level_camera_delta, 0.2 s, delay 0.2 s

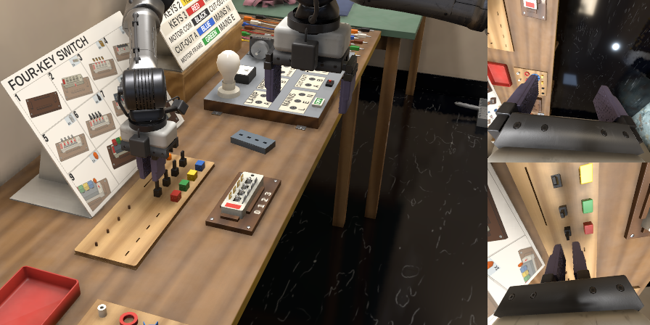R -176 651 1016, 0 100 0, 94 0 -34, 15. L 93 387 803, 0 100 0, 94 0 -34, 94. Base. Camera 1528, 0 53 85, 100 0 0

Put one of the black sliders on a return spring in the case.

R500505500500500500500 B500500500
